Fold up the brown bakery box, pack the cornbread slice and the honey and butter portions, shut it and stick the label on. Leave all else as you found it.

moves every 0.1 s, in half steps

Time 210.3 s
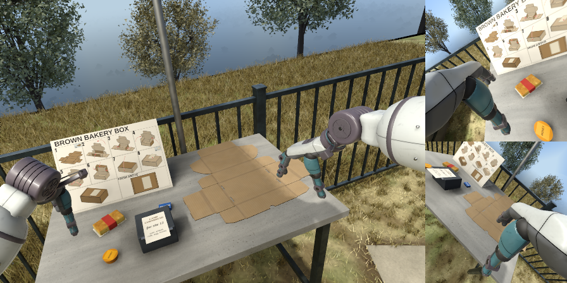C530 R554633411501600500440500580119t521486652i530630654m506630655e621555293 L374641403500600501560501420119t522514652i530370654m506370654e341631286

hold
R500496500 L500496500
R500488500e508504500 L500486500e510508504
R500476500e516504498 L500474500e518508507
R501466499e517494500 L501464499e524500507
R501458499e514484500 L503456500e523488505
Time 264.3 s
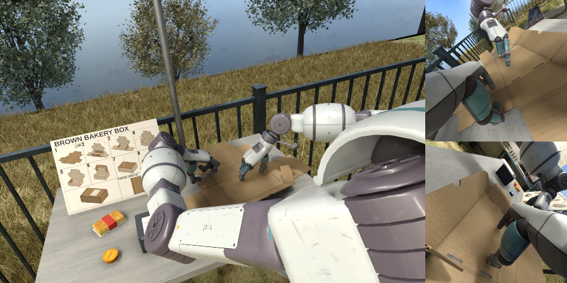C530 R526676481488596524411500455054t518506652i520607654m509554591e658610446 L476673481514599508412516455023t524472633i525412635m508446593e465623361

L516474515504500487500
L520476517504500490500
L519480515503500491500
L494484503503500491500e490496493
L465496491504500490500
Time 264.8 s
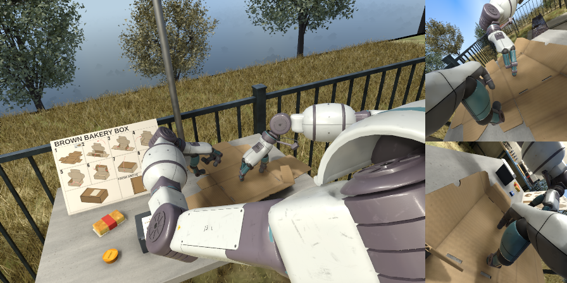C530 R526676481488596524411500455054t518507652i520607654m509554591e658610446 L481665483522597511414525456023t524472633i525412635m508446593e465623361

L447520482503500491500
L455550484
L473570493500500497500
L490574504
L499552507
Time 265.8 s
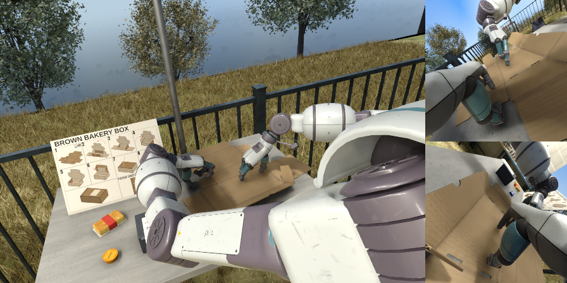C530 R526676481488596524411500455054t518506652i520607654m509554591e658610446 L473677479526596514415529457023t524472633i525412635m508446593e466625360

L521512518497500503500
L530514521496500504500
L527510521499500501500
L520490517504500490500
L514466514510500479500
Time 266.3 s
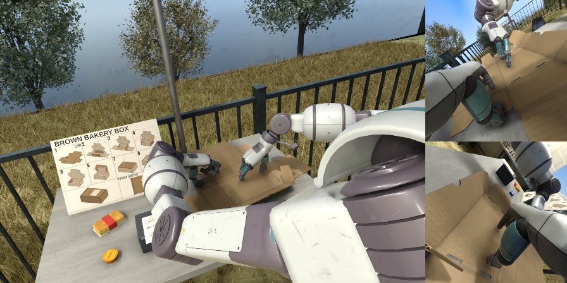C530 R526676481488596524411500455054t518507652i520607654m509554591e658610446 L479678482524596513414527456023t524472633i525412635m508446593e469626362

L517454517514500472500
L529460522512500473500
L543474528508500483500e514506508
L553486532501500496500e513502513
L556504535494500509500e514496520
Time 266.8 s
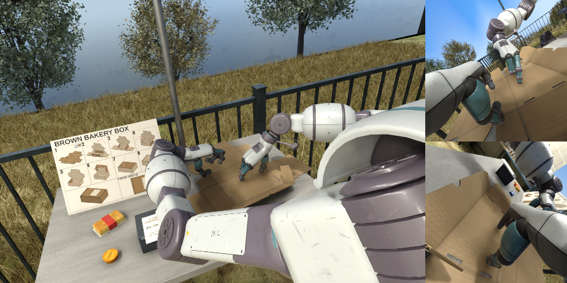C530 R526676481488596524411500455054t519506652i520607654m509554591e658610446 L489666487541589522421546460023t524472633i525412635m508446593e471628363

L558524535489500520500e516494527
L551540533486500526500e517492528
L541548529486500526500
L521538518490500516500
L507518510497500506500
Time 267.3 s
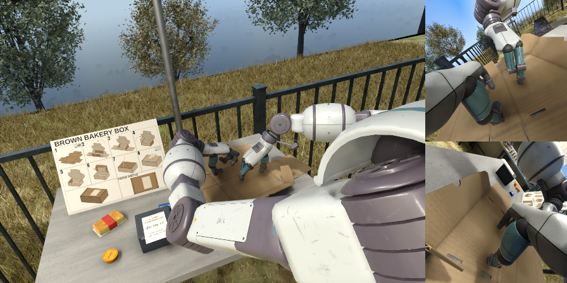C530 R526676481488596524411500455054t518507652i520607654m509554591e658610446 L500673493524596512414527457023t524472633i525412635m508446593e476626370

hold
hold
L489482503
L477462497
L453466485497500503500
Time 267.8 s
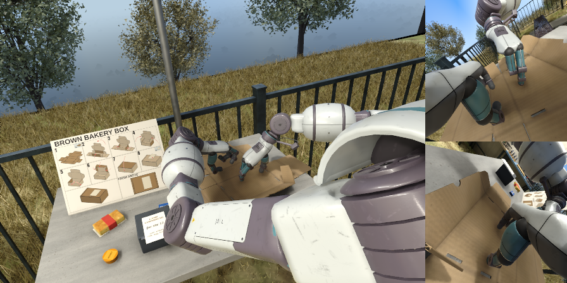C530 R526676481488596524411500455054t518507652i520607654m509554591e658610446 L498668492523596513414527457023t524472633i525412635m508446593e474625368

L432494473494500506500
L418506467494500509500
L418506467493500510500
L418508467493500510500e460480475
L420514470494500509500
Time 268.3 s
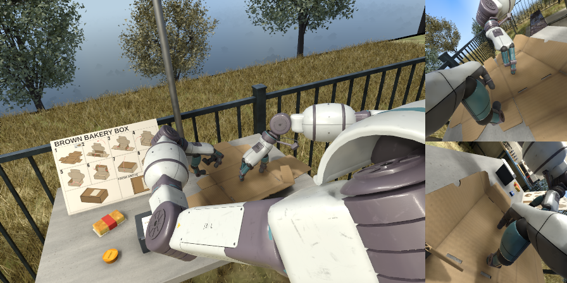C530 R526676481488596524411500455054t518506652i520607654m509554591e658610446 L482667483517598509413519456023t524472633i525412635m508446593e465622362

L435536475496500507500
L456558485496500504500
L477568495
L492558503
L504538510499500501500
